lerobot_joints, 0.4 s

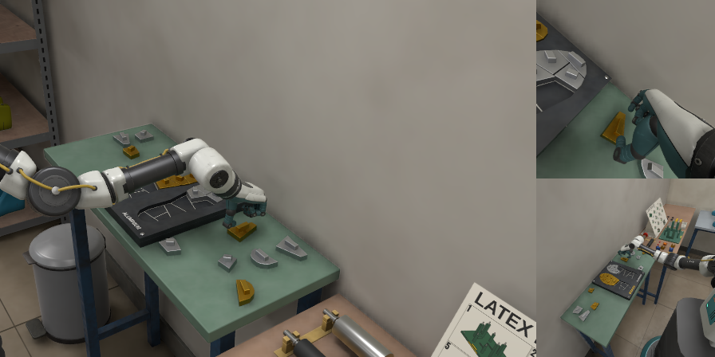R joints 33 41 59 41 -58 -12, 553 -582 37, 7 -1 -100, 99 -16 7, 33, tips 16 14 109, 15 80 110, 6 43 74, -10 40 66, -21 39 59. Torso joints 458. Base. Camera -370 -1280 829, 71 49 -50, 60 -80 7
{"j1.pos": 33.4, "j2.pos": 40.7, "j3.pos": 59.2, "j4.pos": 41.4, "j5.pos": -58.2, "j6.pos": -12.4, "grip.pos": 34, "thumb_x.pos": 15.7, "thumb_y.pos": 13.6, "thumb_z.pos": 109.0, "index_x.pos": 15.3, "index_y.pos": 80.0, "index_z.pos": 110.1, "middle_x.pos": 6.3, "middle_y.pos": 43.0, "middle_z.pos": 74.1, "ring_x.pos": -9.7, "ring_y.pos": 40.2, "ring_z.pos": 65.7, "little_x.pos": -21.0, "little_y.pos": 38.8, "little_z.pos": 59.4, "t1.pos": 458.0, "forward.pos": 0.0, "left.pos": 0.0, "turn_left.pos": 0.0}

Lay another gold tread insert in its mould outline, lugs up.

{"j1.pos": 33.7, "j2.pos": 40.4, "j3.pos": 58.1, "j4.pos": 41.5, "j5.pos": -57.6, "j6.pos": -13.0, "grip.pos": 35, "thumb_x.pos": 15.6, "thumb_y.pos": 13.5, "thumb_z.pos": 109.0, "index_x.pos": 15.2, "index_y.pos": 80.1, "index_z.pos": 110.1, "middle_x.pos": 6.3, "middle_y.pos": 43.4, "middle_z.pos": 73.6, "ring_x.pos": -9.8, "ring_y.pos": 40.1, "ring_z.pos": 65.7, "little_x.pos": -20.8, "little_y.pos": 38.8, "little_z.pos": 59.5, "t1.pos": 457.9, "forward.pos": -0.1, "left.pos": 0.1, "turn_left.pos": 0.0}
